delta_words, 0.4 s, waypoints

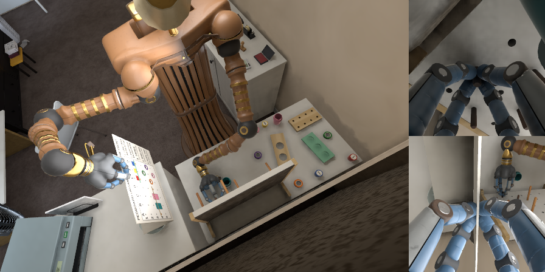R -473 790 209, 19 98 10, 93 -15 -33, 3, tips 0 -10 178, 12 0 178, 0 12 178, -11 0 178. L -129 1282 145, 44 -1 -90, 90 6 44, 8, tips 0 13 179, 13 -1 179, -1 -14 179, -14 0 179. Base. Camera 2141, -15 90 41, 99 17 0

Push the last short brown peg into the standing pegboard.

R right 0 close 3t499516490i483489489m491481488r520505487 L tipleft 1 open 2t500501500i501500500m500499500r499500500 B500500500
